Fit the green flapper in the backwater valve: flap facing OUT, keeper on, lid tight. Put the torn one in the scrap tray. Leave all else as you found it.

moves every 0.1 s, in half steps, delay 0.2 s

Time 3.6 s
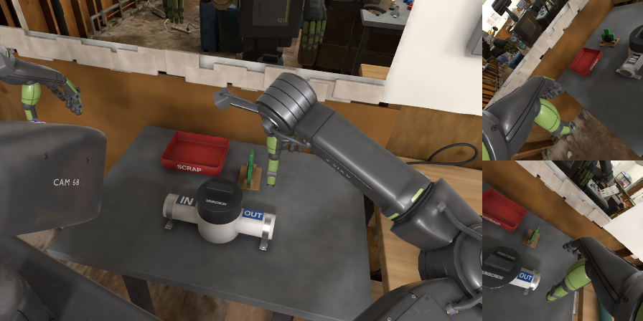C541 R527604372501600501534499594096t515488623i521606624m504606625r487607622l472604602e576583298 L410601397501600499440499420066t515494624i521413626m504412625r488412622l473413610e342575335

R566526411500462503500 L550592496500526500500t500496500i500502500m500501500r500506500
R567526407500460503500 L591552479497504500500t501486498i500508499m500504499r500505500l500503500
R562526416498464501500 L617520470497488500500t500500499i500502500m500501500
R554524431497468500500 L614502472497482500500t501489498i500509499m500506499e561592603
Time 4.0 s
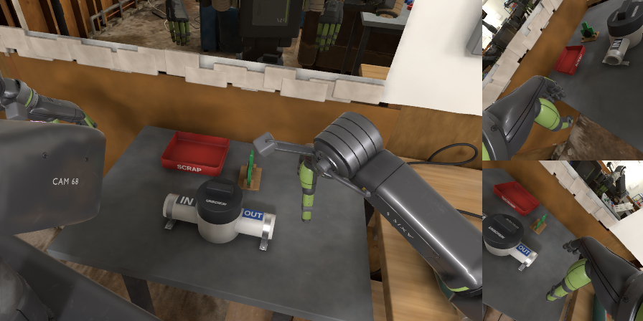C541 R539609355500600501509499600096t515488623i521606624m504606625r487607622l472604602e586591276 L416621397500600499426499432044t515482624i521423626m504422625r488424622l472421609e340588338

R545520442497472500500 L611494475497480500500t499504501i500500501m500503500e575554592
R537516452498478501500 L614486472498476501500t500492499i500504499e593526589
R528514462498484501500 L623488464500474500500t499505501i500497500e605508581
R518508479500490500500 L629488462500474500500e603474567
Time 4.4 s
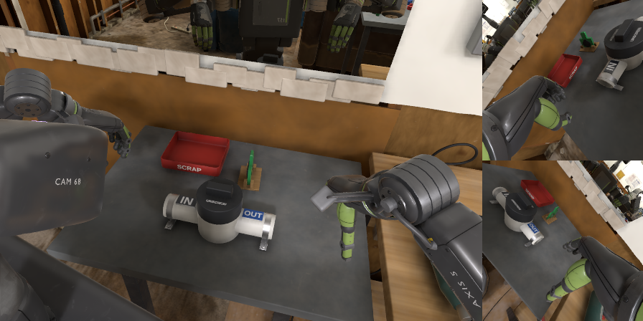C541 R549613341500600500486500599096t515488623i521606624m504606625r487607622l472604602e589596253 L439621391500600499437499423033t515476624i521429625m504427625r488426622l472424609e358608365

L629490462500474500500e593444549
Re503494540 L627494463500474500500e590428533
L627498463499474498500e590418517
L624502463499474498500e586418504
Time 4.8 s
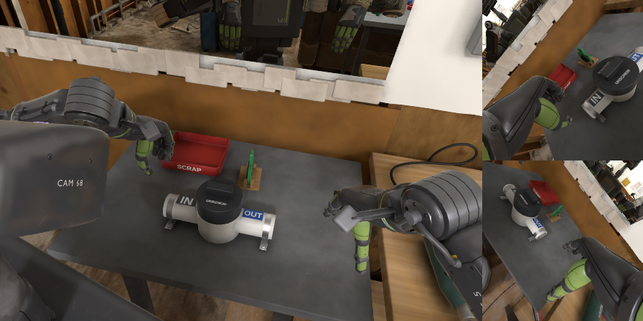C541 R552614337500600501480499598096t515488623i521606624m504606625r487607622l472604602e588598246 L465618383500600500453500412037t515479624i521427625m504427625r488426622l472424609e389602384

L616504465500476500500e577416491
L590506472500482500500e549436486
L559504480500488497500e519460489
L529502491500494497500e489484496
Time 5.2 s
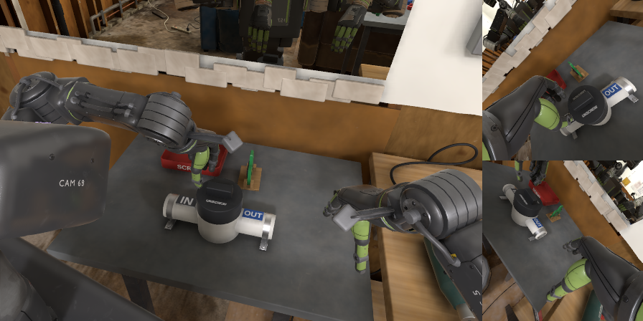C541 R552614337500600500480500598096t515488623i521606624m504606625r487607622l472604602e588597247 L490618376499600500470500405037t515479624i521427625m504427625r488426622l472424609e417583385

L510502496
hold
hold
hold
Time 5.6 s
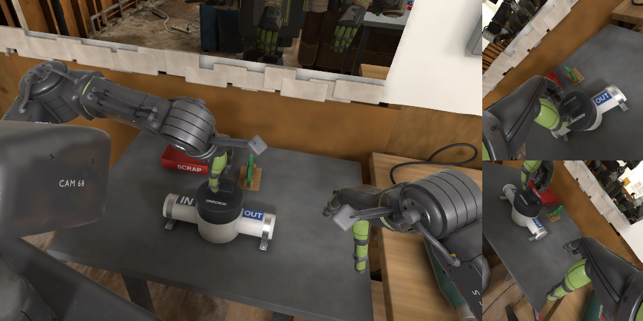C541 R552614337500600500480500598096t515488623i521606624m504606625r487607622l472604602e588597247 L496619375500600500474500403037t515479624i521427625m504427625r488426622l472424609e425576382

hold
L503500497
L505500496
hold
hold
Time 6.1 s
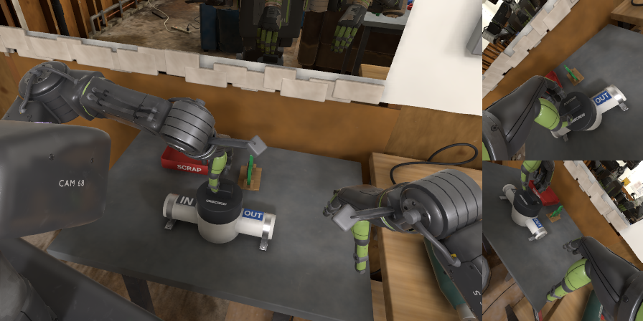C541 R552614337500600501480500598096t515488623i521606624m504606625r487607622l472604602e588597247 L496619374500600500474500403037t515479624i521427625m504427625r488426622l472424609e425576383

hold
L500510500500496500500t500495500i500504500m500504500r500505500l500505500
L500520503498492501500e461500504
L500528503i500504500m500504500r500505500l500505500e460494503
L502528499500498500500t500496500i500504500m500504500r500505500l500505500e460502506
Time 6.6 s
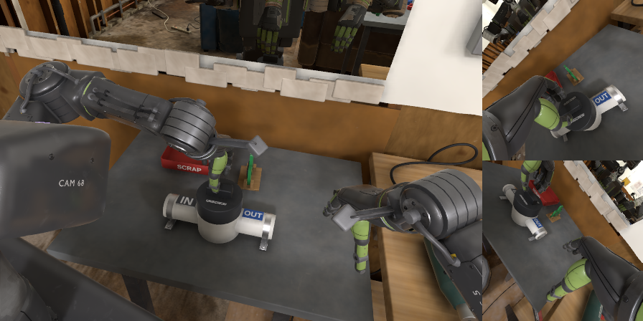C541 R552614337500600501480500598096t515488623i521606624m504606625r487607622l472604602e588597247 L496619374500600500475500403036t515478624i521428625m504428625r488427622l472425609e426577383

L503526497i500504500m500504500r500505500l500505500
R502504496 L503522497t500497500i500504500m500504500r500505500l500505500
L502514499t500496500i500504500m500504500r500505500l500505500
Li500504500m500504500r500501500l500505500
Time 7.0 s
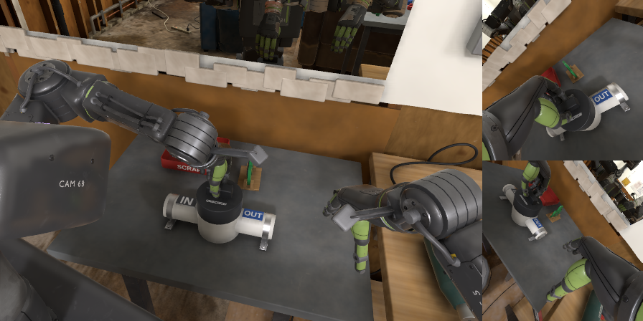C541 R552614337500600501480500598096t515488623i521606624m504606625r487607622l472604602e588597247 L496625375500600499478499403024t515473624i521433625m504433625r488434622l472432609e425576382

Lt500501500i500504500m500502500l500505500
L502502496500498500500t501494498i500503499r500502499l500502500
L503502497500488500500t502481494i500509497m500504498r500504499
L502502496500474500500t503470488i499515494m500507497r500505498e485484498
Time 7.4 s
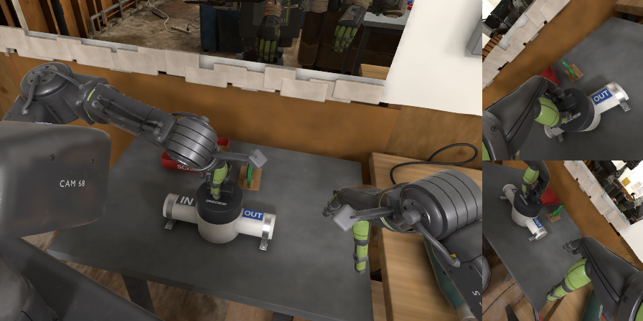C541 R552614337500600501480500598096t515488623i521606624m504606625r487607622l472604602e588597247 L496626375500600500477500403020t515471624i521437626m504436625r487436622l472438609e425577383

L502502496500454500500t504468487i499516494m500508496e502458485
L502502496498434501500m500510496r501507498l500501500e516438473
L502502496498424501500t507469487e522434465
L500502497500428500500t510470487m500514495e519452470
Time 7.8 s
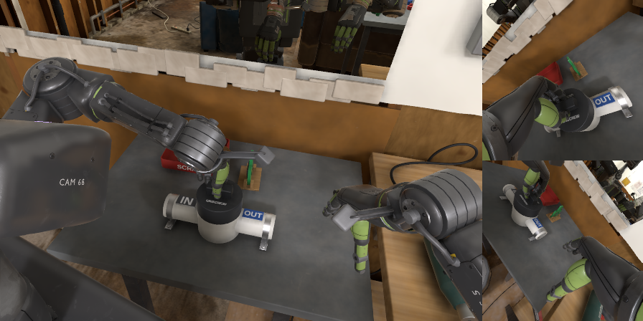C541 R552614337500600500480500598096t515488623i521606624m504606625r487607622l472604602e588597247 L496626375500600500496500400017t512469624i521439625m504435625r487434622l472439609e430572380

L499502496500454500500i499513495r502509497
hold
hold
L503502497500498500500
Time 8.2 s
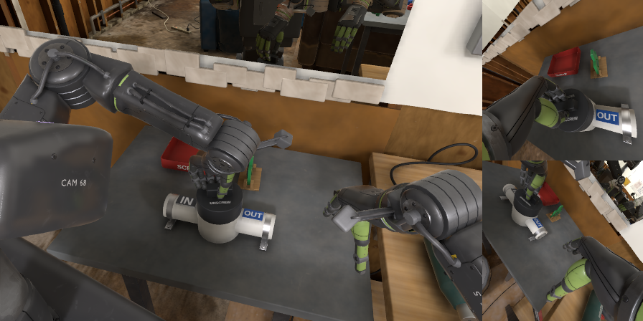C541 R552614337500600501480500598096t515488623i521606624m504606625r487607622l472604602e588597247 L496626375500600500540500408017t512468623i521439625m504434625r487435622l472440609e439562372

L504502499
L506502500t504477491i499512496m500509497r501504499
L510498505t501492498i500504499m500503499r500501500
L513496512501502502500t500501500i500499500m500499500r500499500l500499500
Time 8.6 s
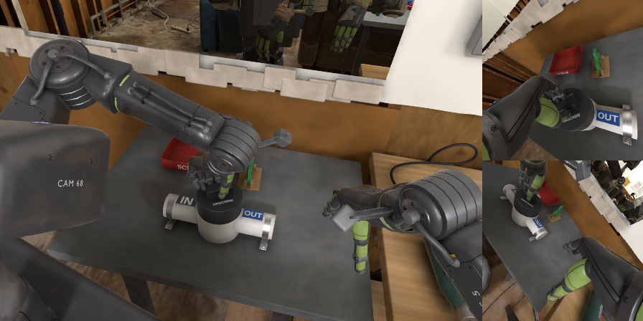C541 R552614337500600501480500598096t515488623i521606624m504606625r487607622l472604602e588597247 L495626375501600500542499409017t515468624i522438625m504436625r487437621l472440609e440562372

L523494523500504500500t500503500i500497500m500497500r501497500l500496500
L527494534502504499500t502503500i500494500m500495500r501496499l500494500
L516498549500504500500t504514499i500483500m500485500r501487499l500481500
L497500561t507513499i500484500m500486500l500484501
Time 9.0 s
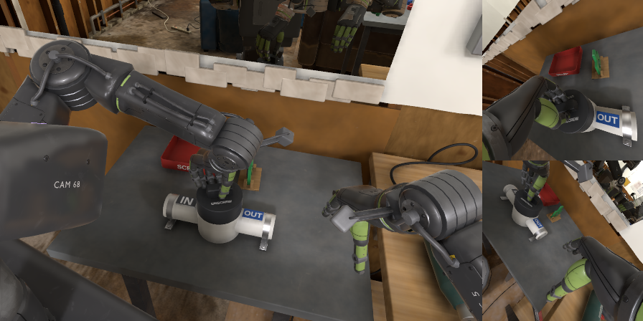C541 R551614337501600501480499598096t515488623i521606624m504606625r487607622l472604602e588597247 L497626376500600499541499409024t511474624i522437625m504434625r486434622l472439609e440563372

L475500554500504500500t506511499r501488500l501487500
L462498536t503506499i499495500m500496500l501493499e421496521
L455498513503504500500
L455498491503504500500t498498500
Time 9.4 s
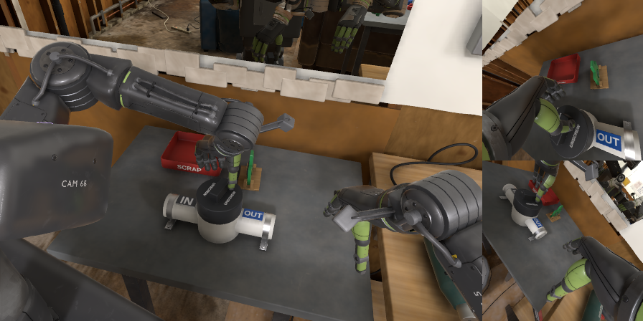C541 R552614337500600500480500598096t515488623i521606624m504606625r487607622l472604602e588597247 L497626387500600499538499408059t517493624i522420625m504419625r487421621l472420610e437564375

L464498471t495497501r500499500l500499500
L475500456500504500500t493498501
L497502447498506501500t492500500e469480495
L516500449500506503500t494501500e490468485
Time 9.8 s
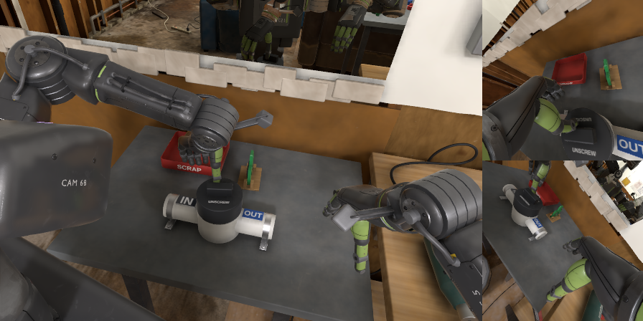C541 R552614337500600500480500598096t515488623i521606624m504606625r487607622l472604602e588597247 L488625388501600500537500407056t521489624i521418625m504418625r488418621l473416609e428562376

L535500458501504502500t496502500e504478486
L549500474500504500500
L553500497500504500500t501503501
L549498516500504500500t502503501
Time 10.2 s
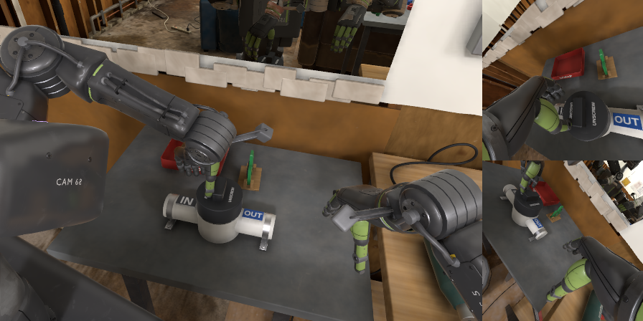C541 R551614337500600501480500598096t515488623i521606624m504606625r487607622l472604602e588597246 L488625379500600500533500406054t512487624i521418625m504418625r488418621l473416609e431558372

L536500532500504500500t504502501
L521500543t505500500
L501498547502502499500t506498500
L483500544502504499500t506496500
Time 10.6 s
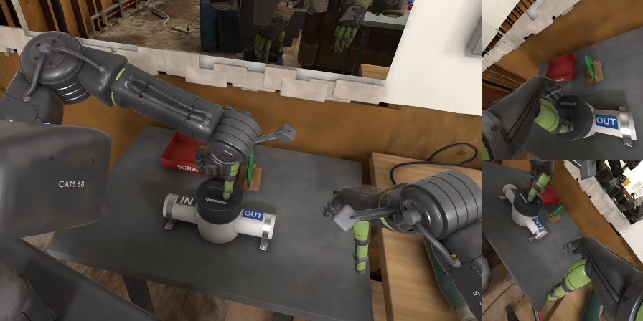C541 R552614337500600501480500598096t515488623i521606624m504606625r487607622l472604602e588597247 L498625380499600499530499405059t510492624i521418625m504418625r488418621l473416609e438560371

L465500530t504494500
L457500514500504500500t501493500e419494517
L457498493t498493500
L461500473501504502500t496494500
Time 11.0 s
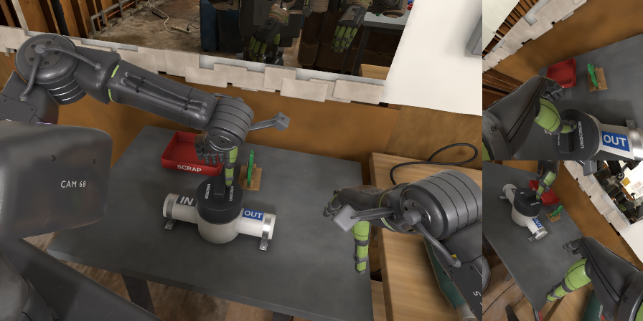C541 R552614337500600500480500598096t515488623i521606624m504606625r487607622l472604602e588597247 L496624389500600499528499404060t519493624i521418625m504418625r488418621l473416609e433561374

L475500456501504502500t494498500
L492500448500504500500t494501500
L515500450500504500500t495504500
L534500460500504500500t497506500
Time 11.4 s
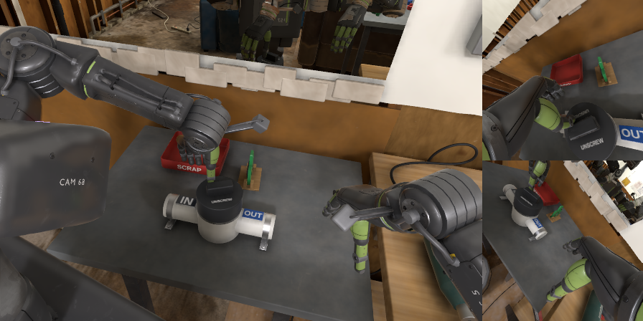C541 R552614337500600500480500598096t515488623i521606624m504606625r487607622l472604602e588597247 L487624385500600500526500403049t518482624i521418625m504418625r488418621l473416609e426558374

L547500475500504500500t499507500
L550500494500504500500t501507500
L547500515500504500500t503505500e497504503
L538500525500504500500t504503500
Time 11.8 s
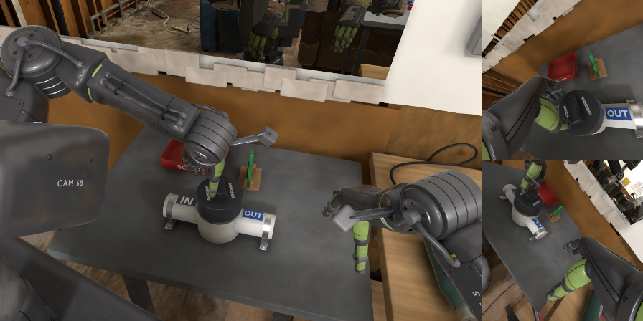C541 R552614337500600501480500598096t515488623i521606624m504606625r487607622l472604602e588597247 L492624377500600500523500403052t511485624i521418625m504418625r488418621l473416609e432558372

L512498505t505501500
L489500481t503499500
L486500478t501498500
hold
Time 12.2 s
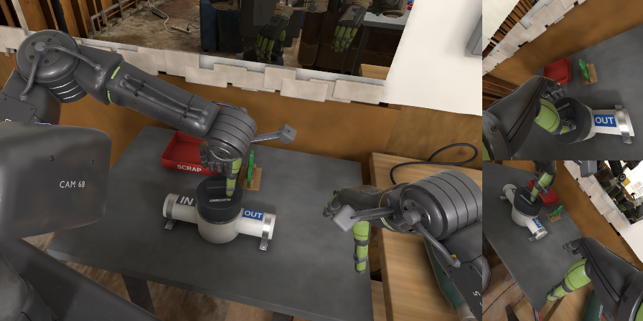C541 R552614337500600500480500598096t515488623i521606624m504606625r487607622l472604602e588597247 L499624380500600499520499402058t514491624i521418625m504418625r488418621l473416609e436559371

Lt500498500
hold
hold
hold
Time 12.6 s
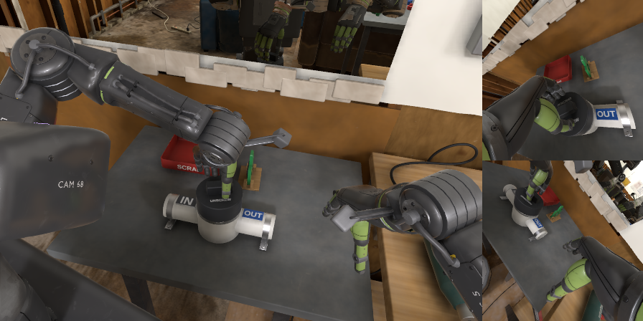C541 R552614337500600501480500598096t515488623i521606624m504606625r487607622l472604602e588597247 L497624377500600500520500402056t515489624i521418625m504418625r488418621l473416609e435558371

L498500491501502502500t500495500i500505500m500505500r500505500l500505500
L495500488501504502500
L495500488500506500500t500495500i500505500m500505500r500505500l500505500
L496502490t500496500i500505500m500505500r500505500l500505500
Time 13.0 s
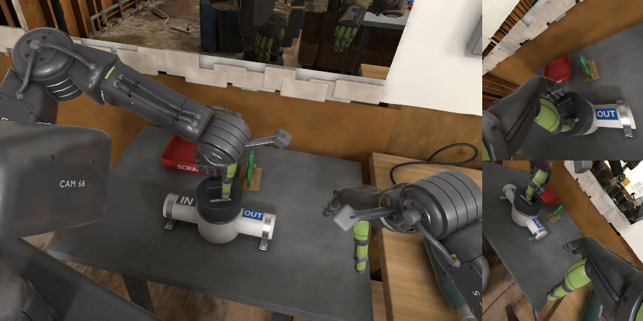C541 R552614337500600500480500598096t515488623i521606624m504606625r487607622l472604602e588597247 L497624377500600500519500402054t515488624i521419625m504419625r488419621l473417609e435558371

L499502493500502500500t500496500m500505500r500505500l500505500
L502500496501502502500i500504500m500505500r500505500l500505500
Lt500496500i500504500m500505500r500505500l500505500
Li500504500m500505500r500505500l500505500
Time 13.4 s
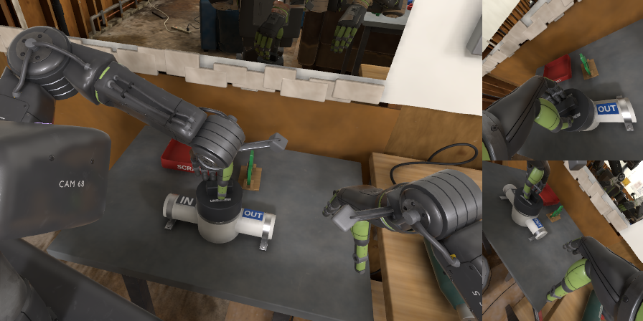C541 R552614337500600501480500598096t515488623i521606624m504606625r487607622l472604602e588597247 L496624375500600500517500401041t515482624i521426625m504426625r488426621l472424609e434558371

Lt499496500i500504500m500505500r500505500l500505500
Lt499496500i500504500m500505500r500505500l500505500
Lt500496500i500504500m500505500r500505500l500505500
Lt500496500i500504500m500505500r500505500l500505500
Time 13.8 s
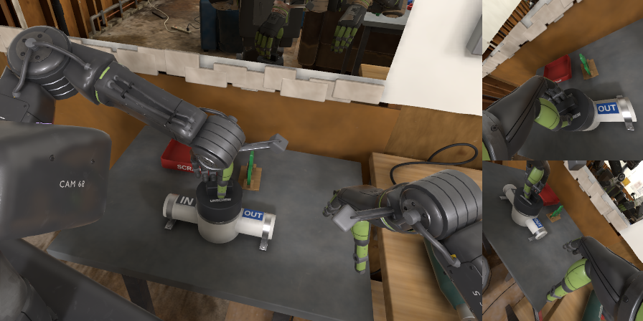C541 R552614337500600501480500598096t515488623i521606624m504606625r487607622l472604602e588597247 L496624375499600500516500401031t515478624i521431625m504432625r488432621l472430609e434557371

Lt500496500i500504500m500501500r500505500l500505500
Lt500496500i500504500r500505500l500505500
L503502497500494500500t500496500i500504500r499500500l500505500
L503502497500488500500t500495500i500499500m500499500r500499500l500505500
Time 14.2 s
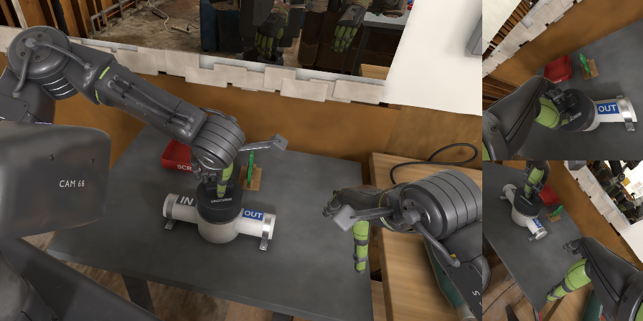C541 R552614337500600500480500598096t515488623i521606624m504606625r487607622l472604602e588597247 L496624375499600500516500401022t515473624i521436625m504437626r488438622l472437609e434557371

L502502496500480500500t500496499i500502499m500502499r500501499l501500500
L503500497500474500500t501493498i500505499m500503499
L502494499500476500500t501489497i500509498m500505499r500503499l500498500
L502486499500480500500t501489497i500508498
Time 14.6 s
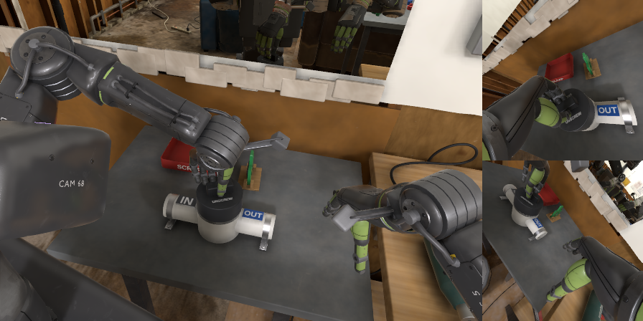C541 R552614337500600501480500598096t515488623i521606624m504606625r487607622l472604602e588597247 L496624375500600500524500403020t515470625i521435625m504436625r487437622l472442609e436557371

L502476499500486500500t501488497i500508498m500504499l500501500
L502468499
L503464497500498500500
L503468497e462482502
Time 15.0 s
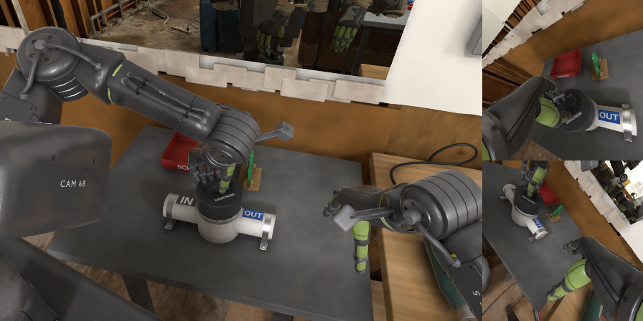C541 R552614337500600500480500598096t515488623i521606624m504606625r487607622l472604602e588597247 L495621375500600500539500408018t515470624i521437625m504438625r487439621l472440609e438557369

L502482499
hold
hold
L504502499
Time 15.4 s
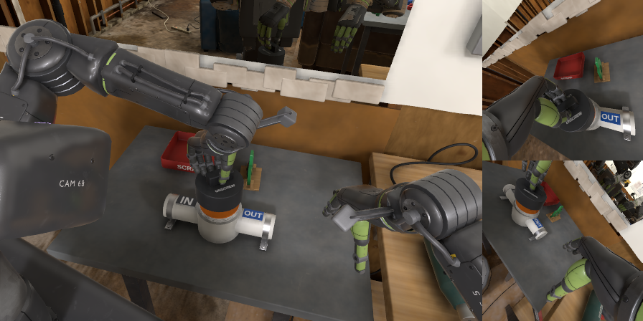C541 R552614337500600501480500598096t515488623i521606624m504606625r487607622l472604602e588597247 L495615375500600500539500408018t515470624i521437626m504438625r487439621l473441609e437554367

R500504500500502500500t500505501i500495501m500494500r500494500l500496502 L500502500500502500500
R487506509500516500500t500512501i500488501m500488500r500488500l500491505 L485500507502510499500e438488511
R469510519498534501500t500513501i500487501m500488500r500488500 L465500517503522500500e407478512
R447514533498556501500t500506500i500496500m500495500r500495500l501494503 L438500530500536500500e369492524
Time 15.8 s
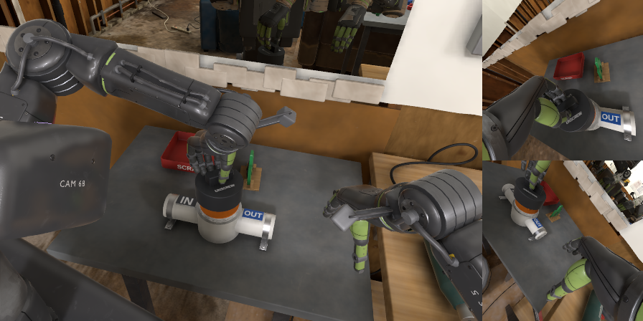C541 R551614338500600500483500598096t515491624i521602625m504603625r488603622l472602604e588597247 L495615375500600499538500407018t515470624i521437626m504438625r487439621l473441609e437554368

R432516546500572500500t500501500i500501500r500496500 L422502539500546500500t500487496i499508497e338514533
R424516556502582499500t500505500i500498500m500498500l500498501 L412504545500552500500e318538531
R421516556502588499500t500502500i500499500r500498500 L409504545500554500500e309560521
R417518557502592499500t500504500m500499500e401414706 L408504546501556502500e301578503
